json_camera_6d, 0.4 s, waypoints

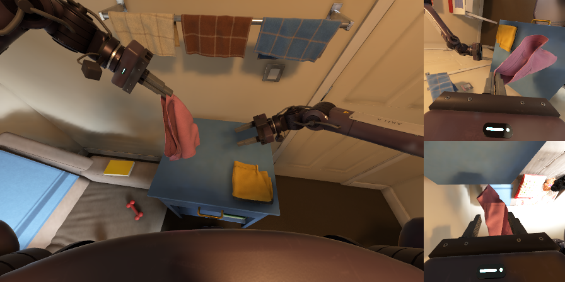R 110 -18 571, -89 30 34, 4 80 -59, 60. L -126 -136 397, 71 41 57, -71 43 56, 2. Base. Camera 704, 0 -60 -80
{"right": {"position": [0.110, -0.018, 0.571], "rotation": [0.452, 0.515, 0.728, 0.039, 0.804, -0.593], "gripper": 0.060}, "left": {"position": [-0.126, -0.136, 0.397], "rotation": [0.018, 0.801, -0.599, -0.707, 0.434, 0.559], "gripper": 0.002}, "base": [0.000, 0.000, 0.000]}

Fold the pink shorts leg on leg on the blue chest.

{"right": {"position": [0.106, -0.016, 0.577], "rotation": [0.421, 0.541, 0.728, 0.016, 0.798, -0.602], "gripper": 0.060}, "left": {"position": [-0.126, -0.136, 0.397], "rotation": [0.018, 0.800, -0.599, -0.707, 0.434, 0.559], "gripper": 0.004}, "base": [0.000, 0.000, 0.000]}
